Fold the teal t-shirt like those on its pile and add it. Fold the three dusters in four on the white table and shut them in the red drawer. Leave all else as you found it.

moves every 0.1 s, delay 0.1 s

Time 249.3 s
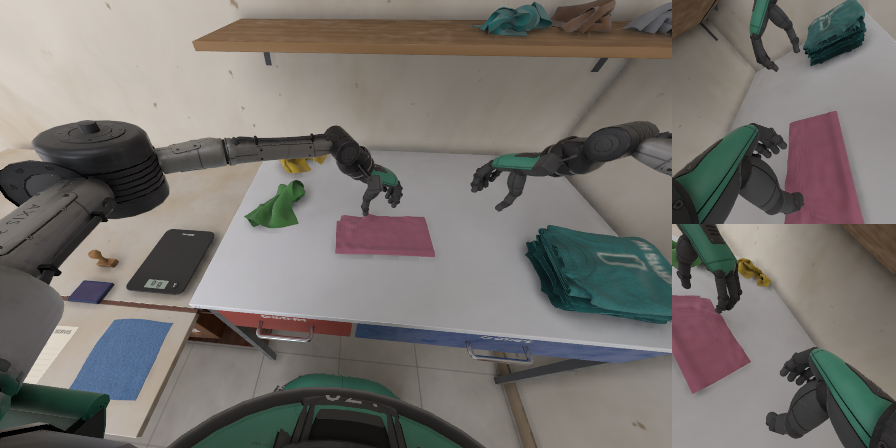C550 R590597347500600500463500593054t515512624i521581625m504582625r487582621l473584609e623539245 L526610352501600500408501462067t515494625i521412626m504411625r487411622l473412609e430545305 E506546

R511493493 L510515489500515499500t500496500i500502500m500501500
R512493493 L509515490500515499500t500499500i500501500r500501500
R512494492499501500500 L507515491500515499500t500498500i500501500
R512494492 L506515492500516499500t500496500i500503500m500503500r500501500l499497499
R512493493500502500500 L504516493501516499500t500499500i500501500m500501500
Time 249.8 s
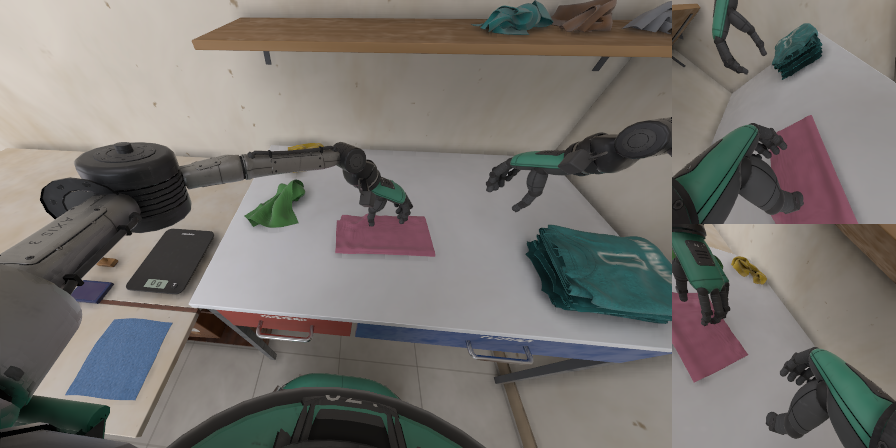C550 R595593343500600500465500594054t515512624i521581625m504582625r487582621l473584609e624539240 L530618347502600500401502488065t515492625i521413626m504412625r487412622l474413610e434552305 E506546

R511494493 L502516494501515499500t500501500
R507496495 L501516496500509500500i500499500
L500517497500504500500i500499500
L499518497
L499518498
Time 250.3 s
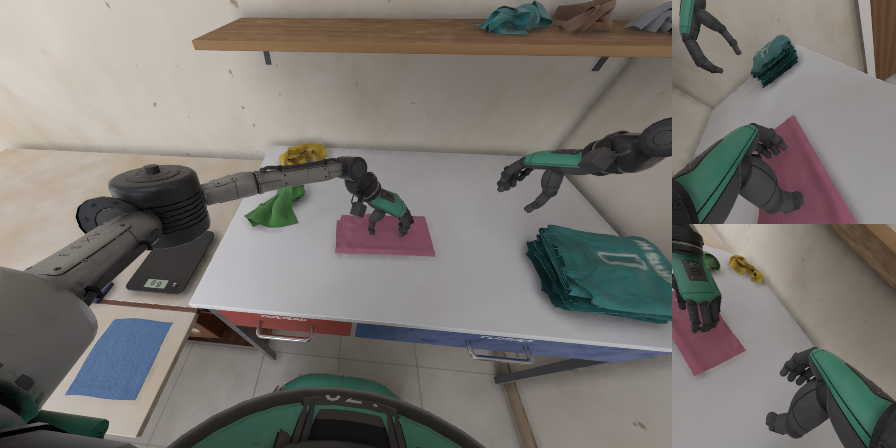C550 R599591341500600500466500594054t515512624i521581625m504582625r487582621l473584609e625538236 L531626344503600500400503505064t515492625i521414626m504413625r487412622l473413610e439559304 E506546

L500515498e504504498
L501512499
L500509499
L500508499
L500505500
